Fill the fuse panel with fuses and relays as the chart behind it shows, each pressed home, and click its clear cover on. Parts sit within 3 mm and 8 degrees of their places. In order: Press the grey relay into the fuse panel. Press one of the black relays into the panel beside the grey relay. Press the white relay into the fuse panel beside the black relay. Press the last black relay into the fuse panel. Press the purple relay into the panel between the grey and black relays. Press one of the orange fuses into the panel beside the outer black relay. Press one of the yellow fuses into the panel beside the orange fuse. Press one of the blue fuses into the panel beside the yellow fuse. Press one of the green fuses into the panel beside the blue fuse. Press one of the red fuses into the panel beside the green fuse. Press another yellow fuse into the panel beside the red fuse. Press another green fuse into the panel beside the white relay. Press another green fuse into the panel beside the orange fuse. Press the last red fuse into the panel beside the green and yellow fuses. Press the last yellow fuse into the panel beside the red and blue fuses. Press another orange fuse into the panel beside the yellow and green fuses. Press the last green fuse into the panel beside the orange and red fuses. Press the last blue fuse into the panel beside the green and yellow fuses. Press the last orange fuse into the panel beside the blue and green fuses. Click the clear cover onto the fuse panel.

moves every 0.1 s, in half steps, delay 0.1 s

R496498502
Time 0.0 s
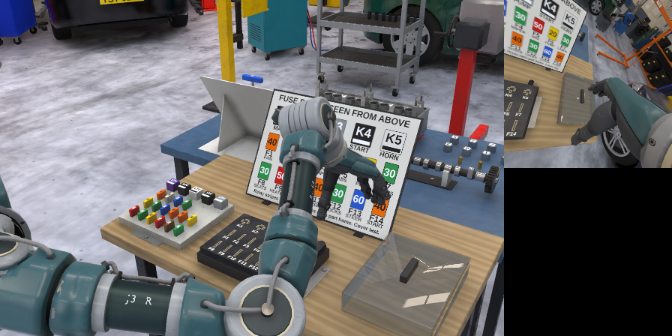C528 R541623453500600499586501551096t515488623i521606624m504606625r487607622l472604602e500610369

R496494502
R496484502e500486500
R497470499e499472498
R497456499e499458498
R496446500e501452502
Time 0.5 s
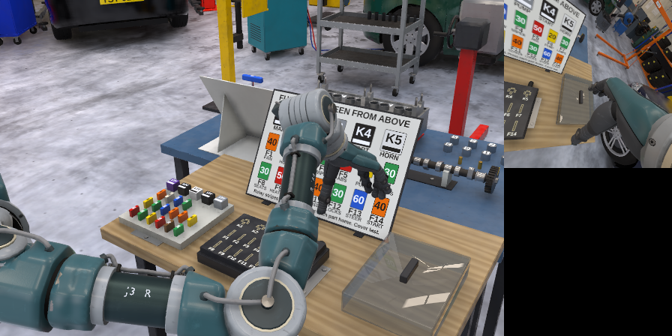C528 R542618452500600499586501551096t515488623i521606624m504606625r487607622l472604602e500607369

R496444502e502452504
R496454502e501458502
R496460502e500462500
R496462500e500464500
R496460500e500464500
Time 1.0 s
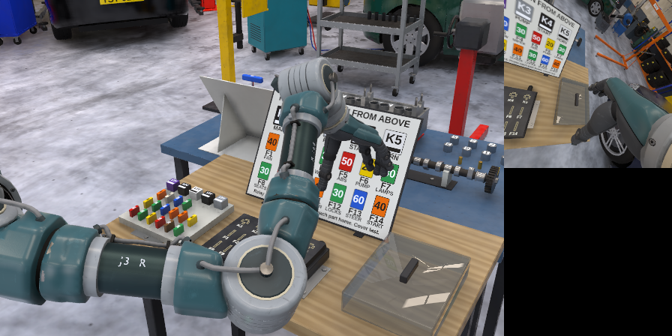C528 R541606453500600499586501551096t515488623i521606624m504606625r487607622l472604602e500594369

R496462502e500464500
R498464501e500466500
R498466501e500468500
R496468500e500470500
R496468500e500470500
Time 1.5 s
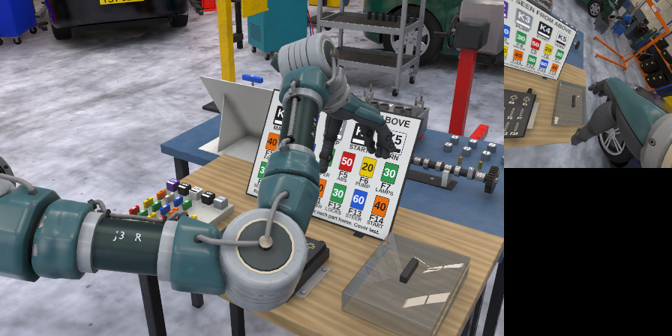C528 R542597453500600499586501551096t515488623i521606624m504606625r487607622l472604602e500585369

R496470500e498470501
R496466502e497466499
R496470502e499466498
R496482502e499478498
hold
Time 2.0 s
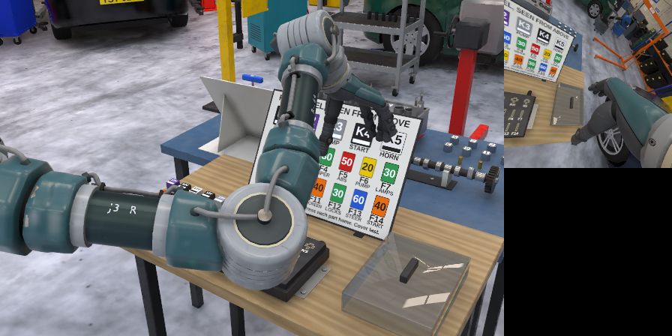C528 R541590453500600499586501551096t515488623i521606624m504606625r487607622l472604602e500577369

hold
hold
hold
hold
B503499504
B511497515
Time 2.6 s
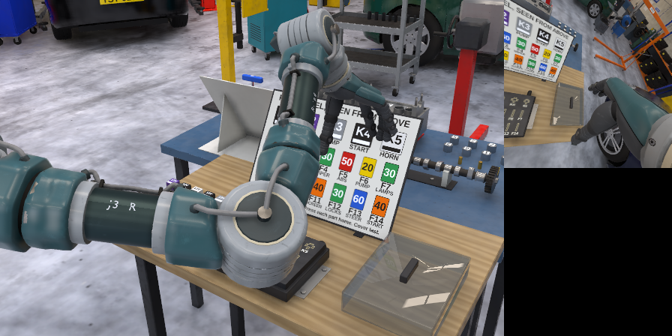C528 R541590453500600499586501552096t515488623i521606624m504606625r487607622l472604602e500577369

B522495529
B532493542
B540492552
B545491560
B548491564
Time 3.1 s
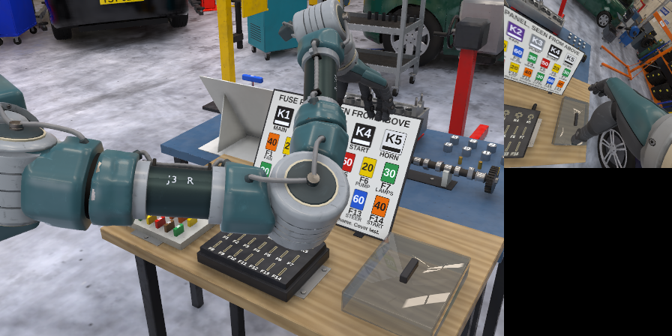C528 R547590478500600499578501562096t515488623i521606624m504606625r487607622l472604602e514578386

B548491564
B546491561
B541492555
B534493546
B525495533
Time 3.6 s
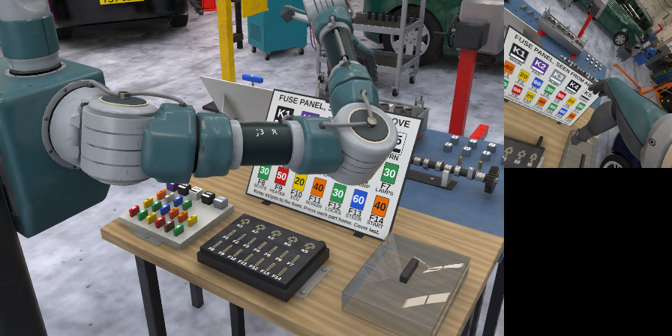C528 R549590524500600499562501578096t515488623i521606624m504606625r487607622l472604602e539577430

B514496520
hold
hold
hold
hold
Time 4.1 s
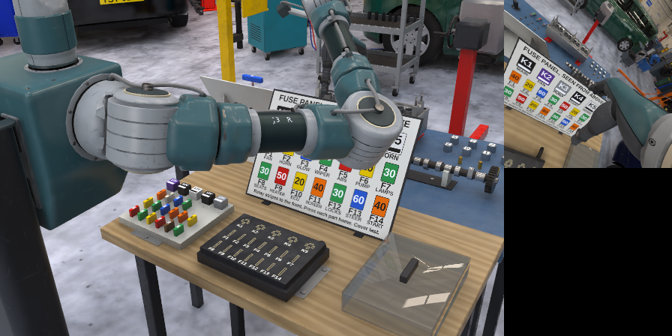C528 R548589529500600499560500580096t515488623i521606624m504606625r487607622l472604602e541577436

hold
hold
hold
hold
hold
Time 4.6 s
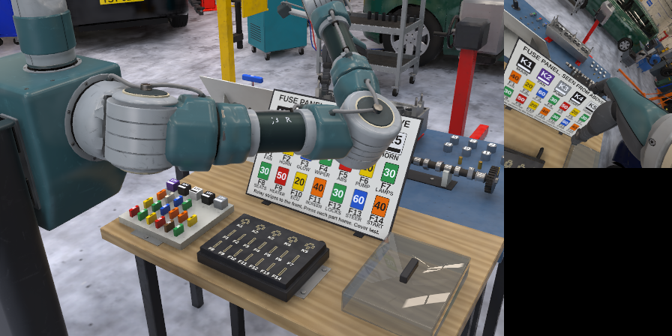C528 R548590530500600499560501580096t515488623i521606624m504606625r487607622l472604602e541577436

Ri499500500m500496500
Ri497500500m500476497r500484501l500495502
Ri496500500m501449480r500456492l502471507
Ri495500500m502445456r502438465l506442491
Rm502466457r503452448l507442463
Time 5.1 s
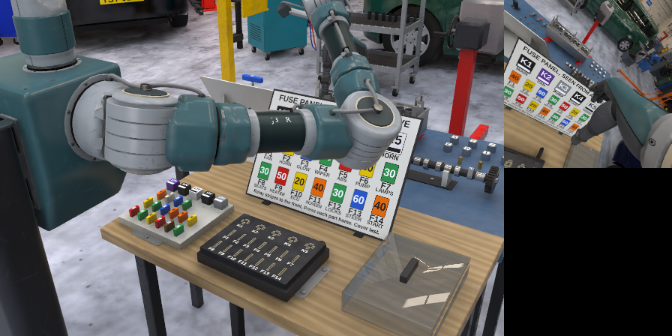C528 R548590530500600499560501580077t515488623i517605624m505556605r488561612l474572608e541577436

Rm501488473r502478458l505467455
Rr501497480l501493467
Rm500499495r500500495l500500489
Rr500500498l501500498
R489504501t500505502i500489502r500501496l500500498
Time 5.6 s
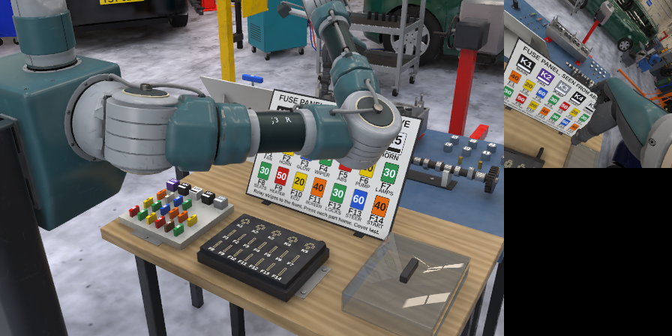C528 R548590530500600499560501580072t515488623i515605624m506544575r490539569l479538562e541577436

R475512503t500511502i500483502
R452524507t500511501i500484501
R430534511t500512500i500489500
R414544515t500510500i500489500
R406550516t500511500i500488500
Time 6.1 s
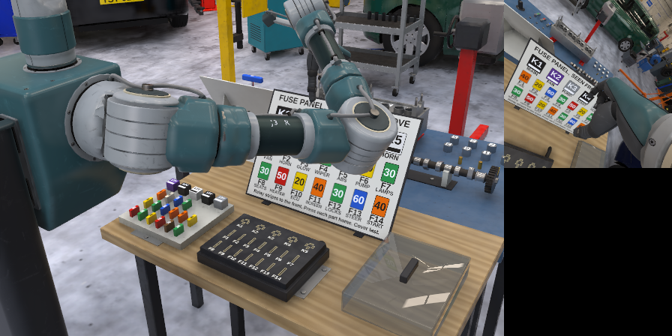C528 R536597532500600499560500580045t515504625i515584626m506544575r490541566l478539560e539582439

R404556517t500511500i500489500
R404558517t500510500i500495500
R406560516t500510500i500497500
R406560516t500502500i500494499m500500499l501500499e474532530
R408564515t501513498i502483496m500500497r500500498l501500498
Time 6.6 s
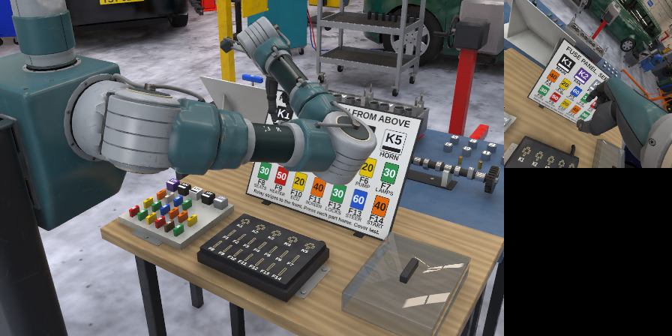C528 R512612537500600499560500580025t515518625i515573625m506544574r490541566l478539560e533591447

R409566515t500502500i500501500m501500500r500499500l501500500
R411570514i499506501m500500501r500500501
R416572514l500500501
R420576514
R424580512
